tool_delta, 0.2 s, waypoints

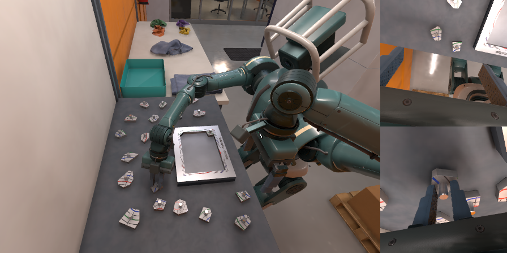R -89 660 387, -8 94 -34, 98 0 -22, 20. L 183 369 273, 0 100 0, -13 0 99, 110. Base. Camera 693, 4 68 74, 100 -6 0

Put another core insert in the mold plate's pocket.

R500500500500500500480 L500500500
